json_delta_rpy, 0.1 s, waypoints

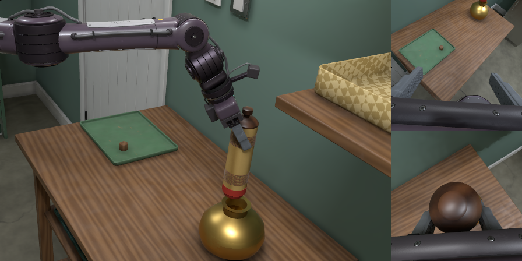R 505 -779 308, 39 -36 -85, -68 -73 0, 58. L 417 26 468, 20 -70 -68, -91 -39 13, 110. Base. Camera -323 -1287 837, 69 54 -48, 65 -75 10

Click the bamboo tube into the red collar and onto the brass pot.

{"right": {"position": {"x": -6.5, "y": -16.3, "z": -20.9}, "rotation": {"roll": -0.2, "pitch": 0.2, "yaw": -0.1}, "grip": 0.44}, "left": {"position": {"x": 0.0, "y": 0.9, "z": -0.1}, "rotation": {"roll": -0.1, "pitch": 0.0, "yaw": 0.0}}, "base": {"forward": -0.4, "left": -0.2, "turn_left": 0.0}}
